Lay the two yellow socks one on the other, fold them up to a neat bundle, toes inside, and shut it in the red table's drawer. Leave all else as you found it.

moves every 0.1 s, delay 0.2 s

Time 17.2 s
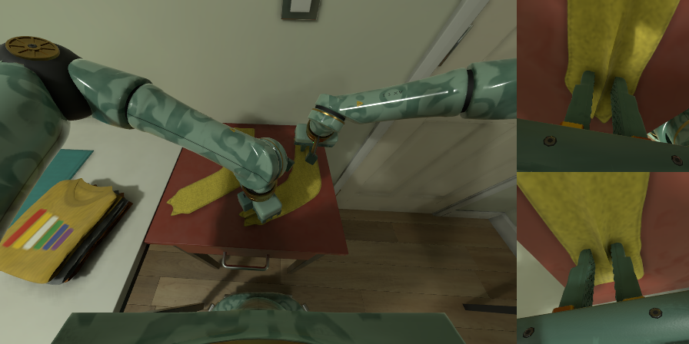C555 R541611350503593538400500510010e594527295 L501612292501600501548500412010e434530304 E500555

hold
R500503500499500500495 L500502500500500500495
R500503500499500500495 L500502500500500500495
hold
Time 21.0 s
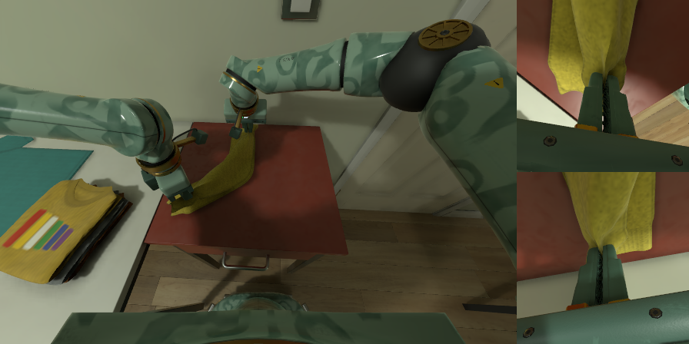C555 R492597359501593537400500503003e551526302 L456598298500600500554500416004e388524283 E500555

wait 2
R499502500 L499502501
R497504501 L497504502
R494508503 L494508503
R492511504 L492511504
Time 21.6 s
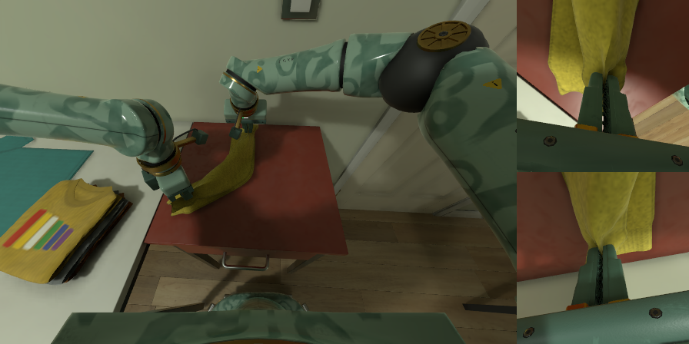C555 R491598359501593537400500503003e551526302 L455599299500600500554500416004e388524283 E500555

R491513504 L491513504
R492513504 L492514504
R495514503 L494513502
R498513501 L497513500
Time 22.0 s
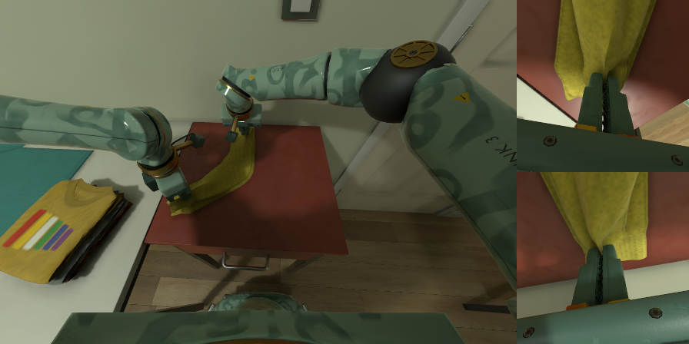C555 R488603361501593537400500503003e546531302 L452604300500600500554500416004e386527282 E500555

R499512500 L499512500
R500511500 L500511500
R500509499 L500508500
R500505499500500500512 L500506499500500500512
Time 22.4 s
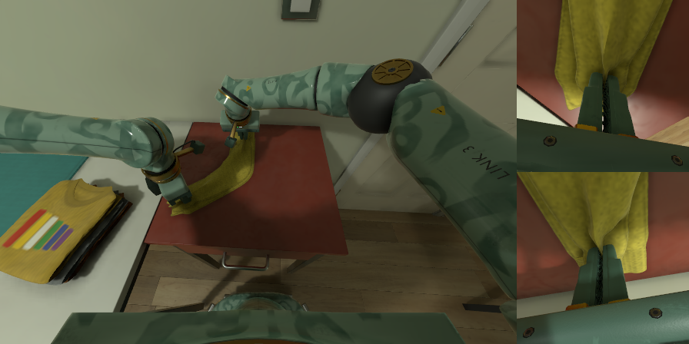C555 R487608361501593537400500503003e543535302 L451610301500600500555500416004e385531282 E500555

R500502499
R500501500
hold
R500501500500500500516 L500500500500500500515
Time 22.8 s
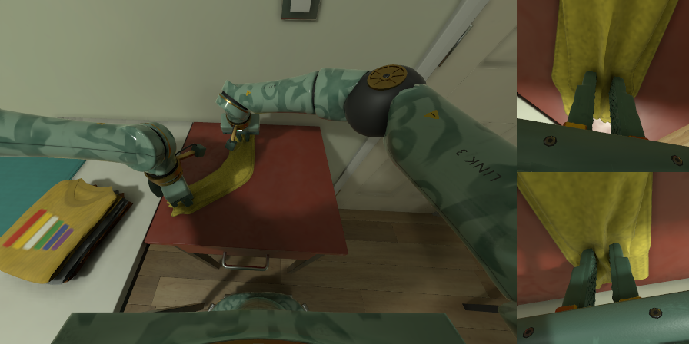C555 R487610361501593537400500503015e543537302 L451612301500600500554500416015e385533282 E500555

hold
R500501500500500500516 L500500500500500500516
hold
hold
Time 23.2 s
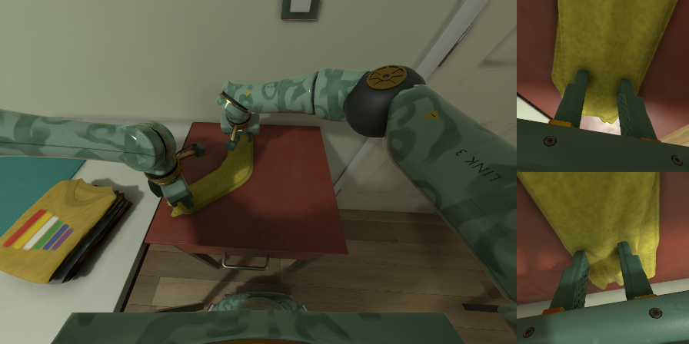C555 R487610361501593537400500503043e543537302 L451612301500600500555500416043e385533282 E500555

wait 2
R500497499 L500497500
R500492499 L500492500
R500485500 L500485500
R500479499500502500500 L500478499
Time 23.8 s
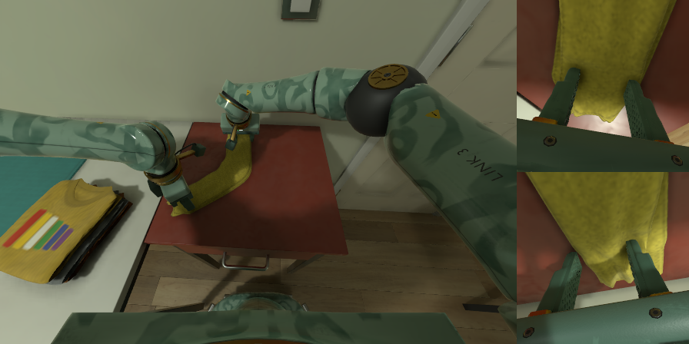C555 R487610361501593537400500503046e543536301 L451611301500600500555500416046e385532282 E500555

R500477496500506501500 L497474500500498500500
R500478493499510502500 L494473501500495500500
R499484489498515503500 L490475502500493500500
R498489485498521504500 L486477502500491500500
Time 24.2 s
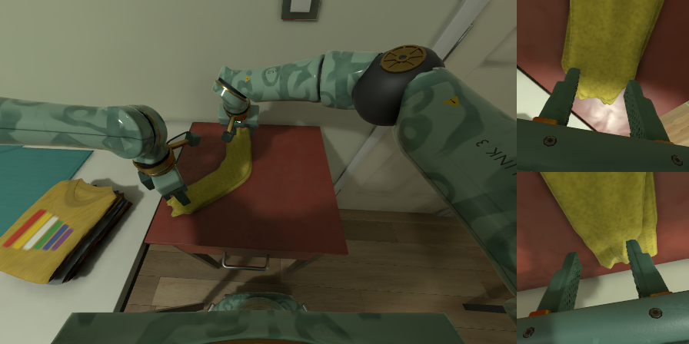C555 R487601360502593537400499508046e544531301 L450602301500600500556500417046e384527280 E500555

R497493483498525504500 L483480503500489500500
R497495481497527505500 L482481503500488500500
R498496481497528505500 L482481503500487500500
R498496481497528505500 L482480503500487500500
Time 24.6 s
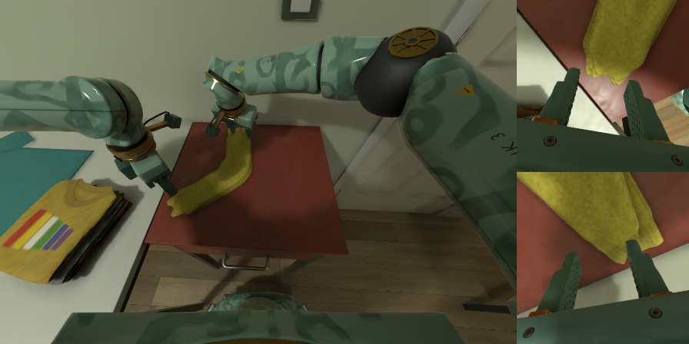C555 R486597354507594533408494539046e543527301 L444592303500600500567500426046e380523274 E500555

R497497480497527505500 L482480503500488501500
R497497480497527506500 L482481504500488501500
R497498480497528506500 L482483504500488500500
R497498480497528505500 L482486503500488500505
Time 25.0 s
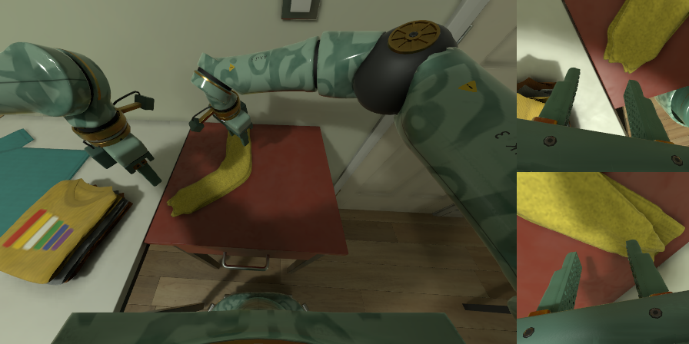C555 R485596346511596525432490572046e541526300 L436584304500600501580500439046e375520267 E500555

R496499479497528505500 L482489503500488500500
R496500480497528505500 L482492503500488501505
R497502481497528505500 L482494504500487501500
R496502481497527505503 L482496504499487500505
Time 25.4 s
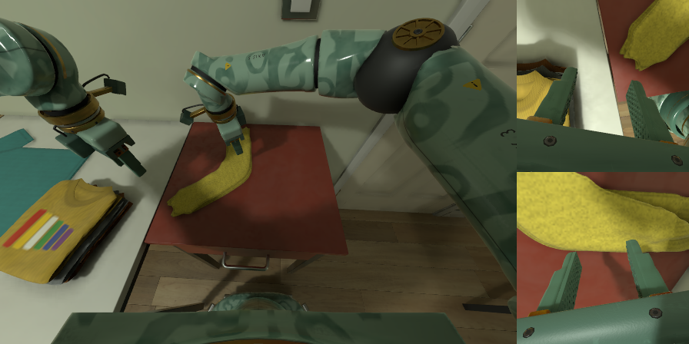C555 R483595338512598516468489594046e541526300 L428579306501600501589500455057e372519261 E500555

R496502481497527505500 L482496503500488500500
R496502480497528506500 L482496503500488501504
R496502480497528506500e510511504 L482497503500488501500
R496502481497527505500 L483497503500488500504
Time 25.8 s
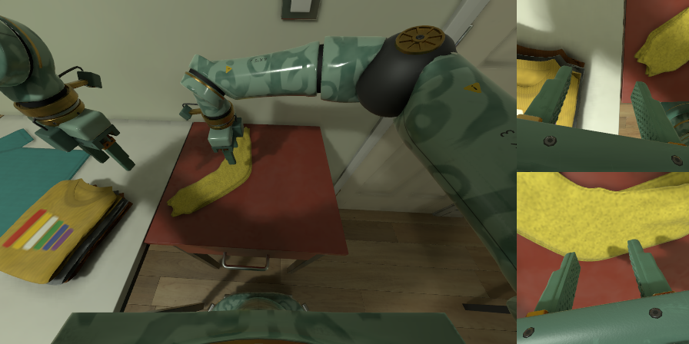C555 R482596330509599507508492599049e543527301 L421577308500600500596500472065e369520257 E500555

R496502483498525504500 L484497503500489500500
R496501485498521504500 L486497502500491500500
R498500489498515503500 L490497501500493501500
R499500493499510502500 L494498501500496501500
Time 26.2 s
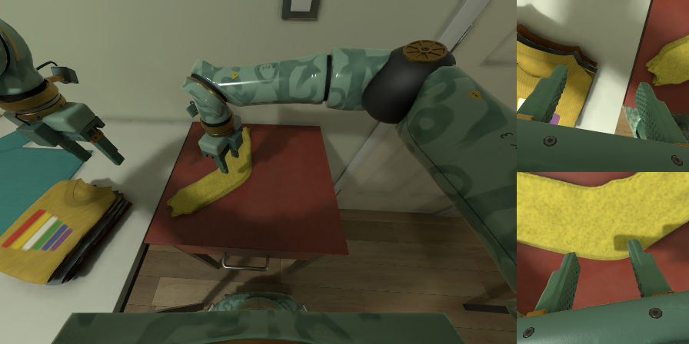C555 R480597322503600502545497589049e547531302 L413575309500600500599500488069e368521253 E500555

L497499501500498500500
hold
R500500499500500500500
hold
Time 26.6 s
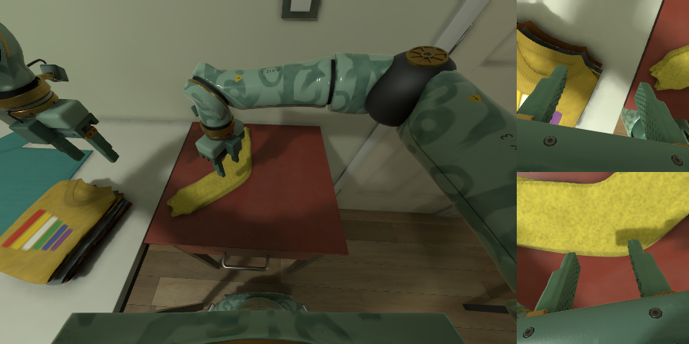C555 R479597320500600500555500583049e549532302 L411575310500600500600500494069e367522252 E500555

hold
hold
hold
L501499499
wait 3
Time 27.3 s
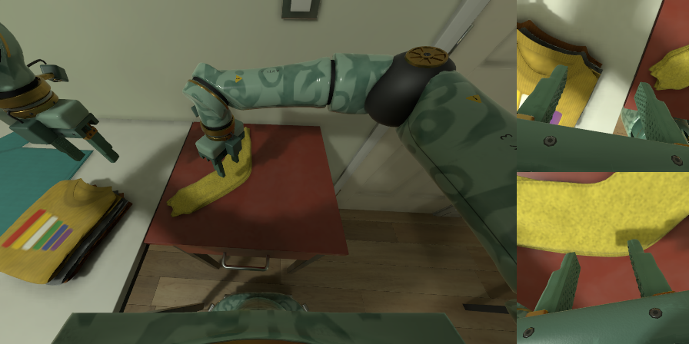C555 R479597320500600500555500583049e549532302 L411575309500600500600500494069e367522252 E500555

R499504500
R498509501
R497516501
R496521502
R496522502
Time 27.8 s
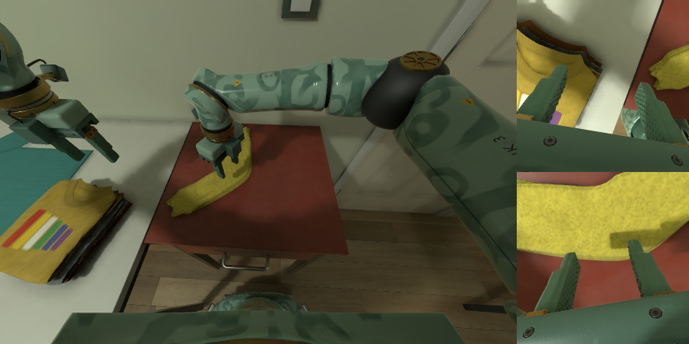C555 R478600320500600500555500583049e548534302 L411575309500600500600500494069e367522252 E500555

R497520501
R499515500
R500511500
R500507500
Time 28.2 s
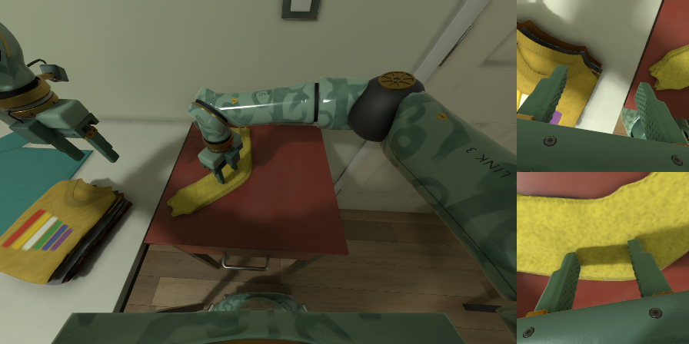C555 R477609321500600500555500583049e545539302 L411575309500600500600500494069e367522252 E500555

R500505500
hold
hold
R500503500500500500490
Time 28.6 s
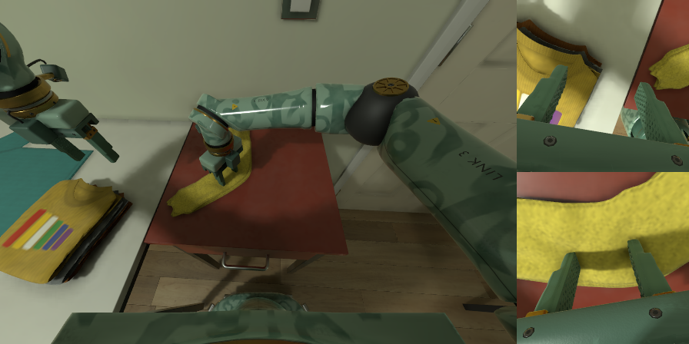C555 R477611321500600500555500583049e545541302 L411575310500600500600500494069e367522252 E500555

R500503500500500500490
R500503500500500500490
R501503499500500500490
hold
R501503499500500500490
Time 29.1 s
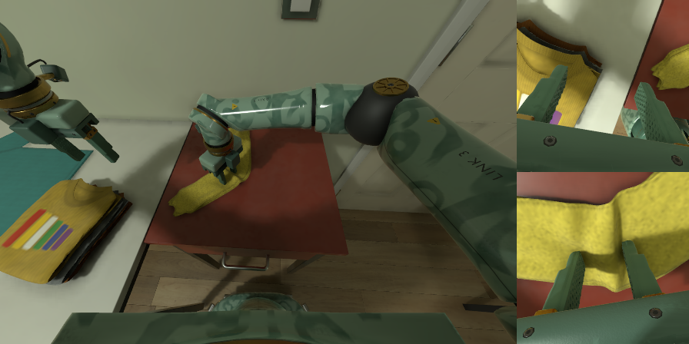C555 R477611321500600500556500583039e545541302 L411575309500600500600500494069e367522252 E500555

hold
R501502500499500500490
hold
R501502500500500500494
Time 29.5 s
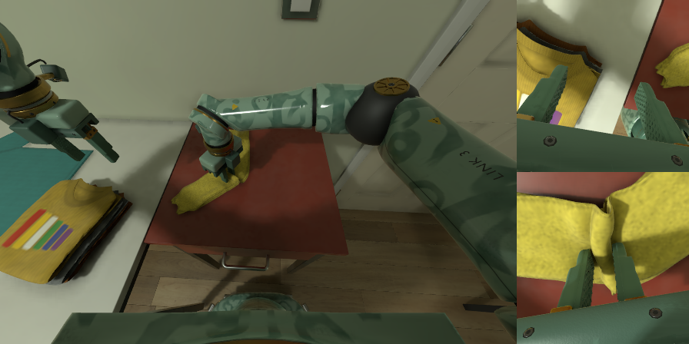C555 R477611321500600501556500583021e545541302 L411575309500600500600500494069e367522252 E500555

R501502499500500500494
hold
hold
hold
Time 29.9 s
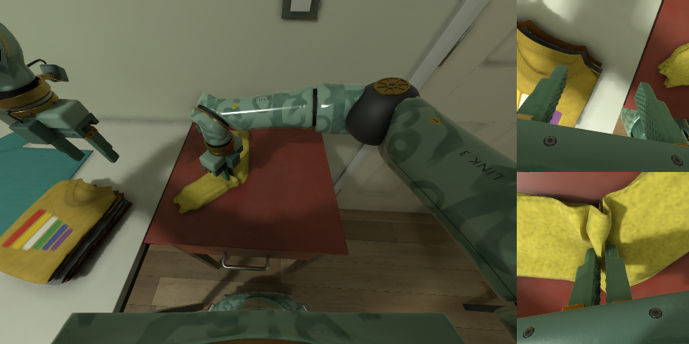C555 R477611321500600500556500583007e545541302 L411575309500600500600500494069e367522252 E500555

hold
R500498499
R500493499
R500484499
R501476500
R503468499500502500500
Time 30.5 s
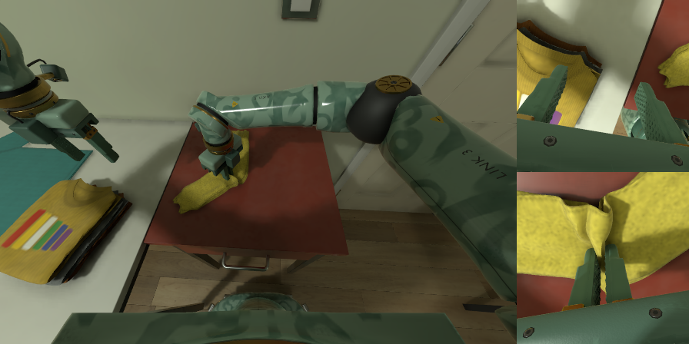C555 R477609321500600500556500583007e545540302 L411575309500600500600500494069e367522252 E500555

R504464498500504500500
R508461496500508499500
R512459495500511499500
R516457493500514500500
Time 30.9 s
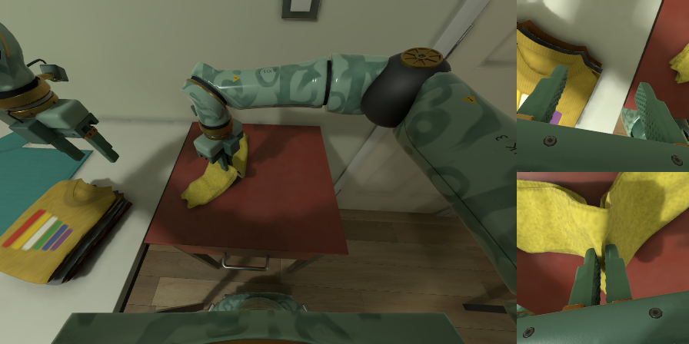C555 R478596320500600500559500581007e547533302 L411575309500600500600500494069e367522252 E500555

R518456492500517500500
R520458492500518500500e521478497
R522461491499518499500e523481496
R526467489499518499500e526485496
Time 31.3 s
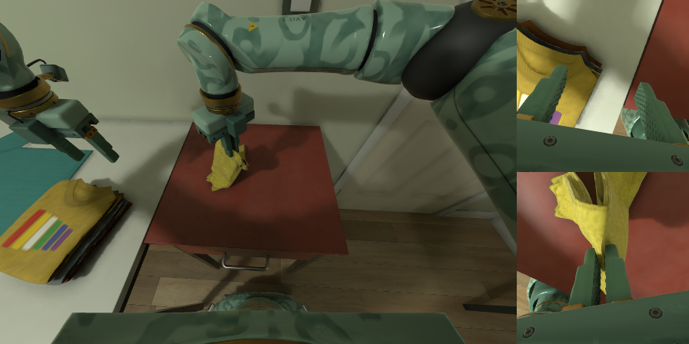C555 R485578318500600501575500566007e554522302 L411575309500600500600500494069e367522252 E500555

R530473487499518499500
R534480486500518500500
R537486484500518500500
R538488484499518499500
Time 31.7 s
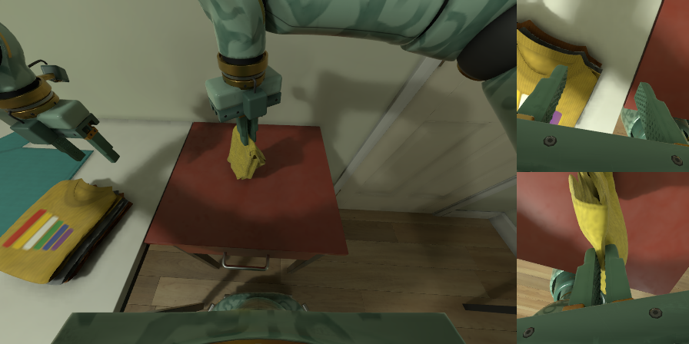C555 R496565313500600500590500545007e566515300 L411575310500600500600500494069e367522252 E500555

R539489484499518499500
R539489484500518499500
R538489483500518500500
R534490485499516500500
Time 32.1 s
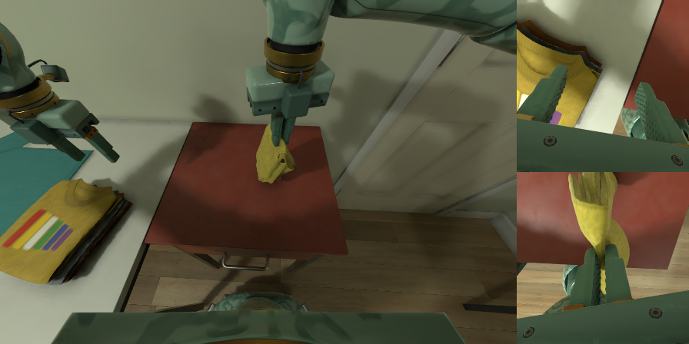C555 R512560306500600500598500520007e582513296 L411575310500600500600500494069e367522252 E500555

R529492487499513499500
R521494491499510499500
R514496494499507499500
R507498497
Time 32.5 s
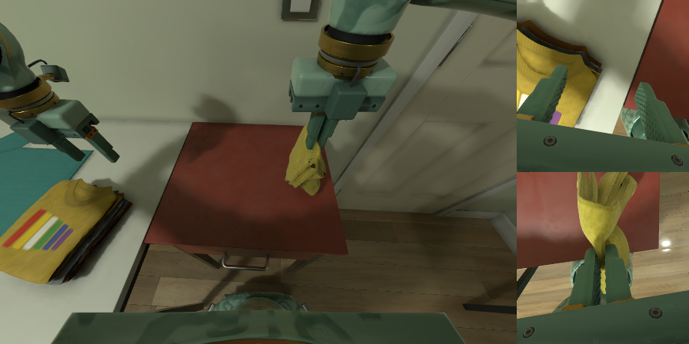C555 R526556301500600500600500498007e595513290 L411575310500600500600500494069e367522252 E500555

R502499499500501500500
hold
hold
hold
